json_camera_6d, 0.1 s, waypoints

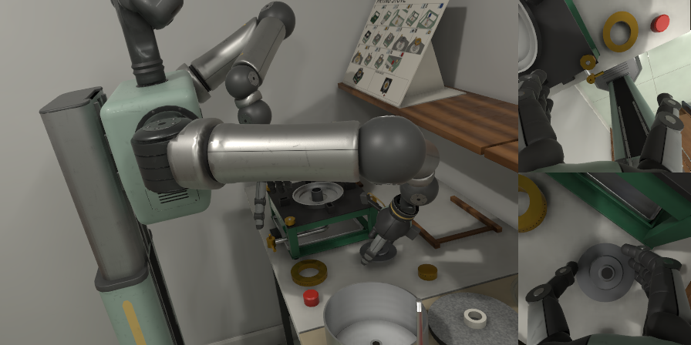R 290 187 1039, -20 67 72, 60 -49 63, 74, tips 0 -49 145, 23 31 146, 0 43 147, -23 50 146. L 31 84 1024, 17 91 38, -33 42 -84, 126, tips 0 87 138, 23 -85 140, 0 -86 140, -23 -85 140. Base. Camera 1448, -17 -91 -38
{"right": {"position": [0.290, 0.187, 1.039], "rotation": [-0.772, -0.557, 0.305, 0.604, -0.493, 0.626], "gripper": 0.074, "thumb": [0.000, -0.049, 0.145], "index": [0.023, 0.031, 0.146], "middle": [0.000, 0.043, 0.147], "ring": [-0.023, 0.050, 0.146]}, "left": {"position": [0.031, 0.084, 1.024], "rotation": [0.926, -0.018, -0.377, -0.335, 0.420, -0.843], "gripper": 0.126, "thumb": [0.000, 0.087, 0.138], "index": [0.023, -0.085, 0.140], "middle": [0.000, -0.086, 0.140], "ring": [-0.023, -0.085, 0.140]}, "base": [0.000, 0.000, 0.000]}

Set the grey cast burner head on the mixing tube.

{"right": {"position": [0.290, 0.186, 1.039], "rotation": [-0.772, -0.557, 0.306, 0.603, -0.490, 0.629], "gripper": 0.059, "thumb": [0.000, -0.041, 0.145], "index": [0.023, 0.036, 0.146], "middle": [0.000, 0.034, 0.146], "ring": [-0.023, 0.040, 0.147]}, "left": {"position": [0.031, 0.084, 1.025], "rotation": [0.926, -0.018, -0.377, -0.335, 0.421, -0.843], "gripper": 0.126, "thumb": [0.000, 0.087, 0.138], "index": [0.023, -0.085, 0.140], "middle": [0.000, -0.086, 0.140], "ring": [-0.023, -0.086, 0.139]}, "base": [0.001, 0.000, -0.001]}
